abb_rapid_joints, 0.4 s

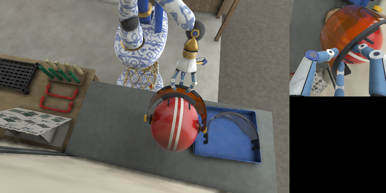R joints -33 12 28 107 -42 54 83, 407 336 305, 52 -2 -85, 85 0 52, 39, tips 0 -6 144, 28 27 147, -28 26 147. Torso joints 514. Base. Camera 759 262 1012, -35 -11 -93, -20 98 -4
MoveAbsJ [-33.3,12.2,27.7,106.8,-42.3,54.2,83.1], vmax, fine, tool0;
g_MoveTo 39.4;
Set_thumb [0.0,-6.5,143.8];
Set_index [28.0,26.6,147.0];
Set_middle [-27.8,26.0,147.2];
Set_torso [513.7];
Set_base [0.0,0.0,0.0];

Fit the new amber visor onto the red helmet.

MoveAbsJ [-34.0,12.6,26.4,106.6,-42.2,53.3,82.7], vmax, fine, tool0;
g_MoveTo 25.0;
Set_thumb [0.0,11.8,132.2];
Set_index [25.3,14.5,146.0];
Set_middle [-25.8,14.4,146.2];
Set_base [0.0,0.1,0.0];
